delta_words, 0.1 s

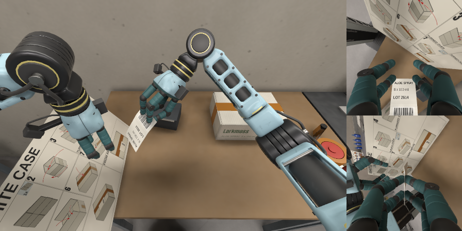R -69 326 285, -61 67 -42, 55 74 38, 0, tips 18 -4 130, 19 6 130, -19 5 130, -19 -5 130. L -184 341 207, 0 100 1, -57 0 82, 35, tips 18 26 131, 19 -26 131, -19 -26 131, -19 26 131. Base. Head 0 49. Camera 589, 0 75 66, 100 0 0

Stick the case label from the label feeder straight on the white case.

R right 0 tipaway 0t500518489i500471479m500472481r500527481 L right 0 open 1t500500500i500500500m500500500r500500500 B500500500 E500500
